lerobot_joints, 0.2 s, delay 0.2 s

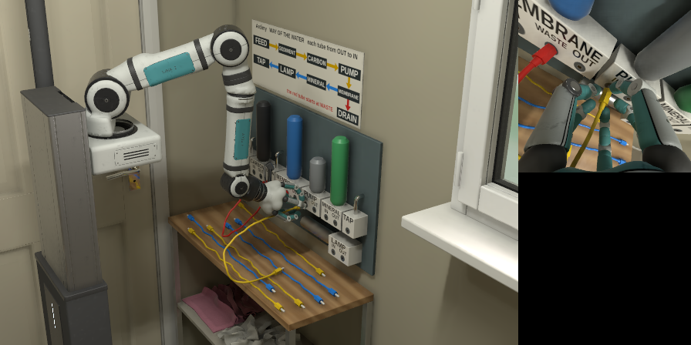R joints 25 63 121 -23 -64 106, 589 -147 1003, 87 -1 -50, -17 -95 -26, 31, tips 0 -23 146, 25 -8 148, 14 19 147, -13 19 146, -23 -7 147. Torso joints 945. Base. Camera -578 -1834 1956, 48 79 -38, 85 -52 -1
{"j1.pos": 24.9, "j2.pos": 63.4, "j3.pos": 120.9, "j4.pos": -23.2, "j5.pos": -64.0, "j6.pos": 105.7, "grip.pos": 19, "thumb_x.pos": 0.0, "thumb_y.pos": -23.3, "thumb_z.pos": 146.4, "index_x.pos": 25.3, "index_y.pos": -7.8, "index_z.pos": 147.6, "middle_x.pos": 14.0, "middle_y.pos": 18.9, "middle_z.pos": 146.6, "ring_x.pos": -13.5, "ring_y.pos": 18.8, "ring_z.pos": 146.3, "little_x.pos": -22.5, "little_y.pos": -6.8, "little_z.pos": 146.6, "t1.pos": 945.3, "forward.pos": 0.0, "left.pos": 0.0, "turn_left.pos": 0.0}

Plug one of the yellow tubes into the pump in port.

{"j1.pos": 25.7, "j2.pos": 65.0, "j3.pos": 120.3, "j4.pos": -24.4, "j5.pos": -66.9, "j6.pos": 105.5, "grip.pos": 20, "thumb_x.pos": 0.0, "thumb_y.pos": -23.4, "thumb_z.pos": 146.3, "index_x.pos": 22.4, "index_y.pos": -7.2, "index_z.pos": 146.6, "middle_x.pos": 14.5, "middle_y.pos": 19.4, "middle_z.pos": 146.8, "ring_x.pos": -13.6, "ring_y.pos": 19.4, "ring_z.pos": 146.5, "little_x.pos": -22.5, "little_y.pos": -6.9, "little_z.pos": 146.4, "t1.pos": 945.3, "forward.pos": -0.1, "left.pos": 0.0, "turn_left.pos": 0.0}
